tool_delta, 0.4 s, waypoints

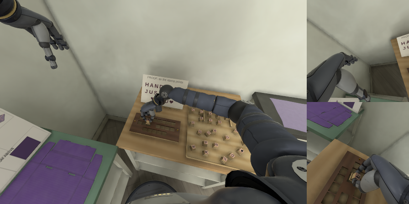R -30 603 364, 5 97 -24, -97 11 23, 4, tips 15 33 123, 16 61 125, 7 45 63, -11 42 56, -22 42 51. L -300 191 357, 0 100 0, 21 0 -98, 96, tips 15 12 123, 21 -106 124, 4 -106 125, -13 -107 122, -28 -104 102. Base. Camera 665, 0 77 64, 100 0 0

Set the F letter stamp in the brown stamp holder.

R499498504500500500496t502515495i502485495m500499501r500500500l500500500 L500499499 B500500500
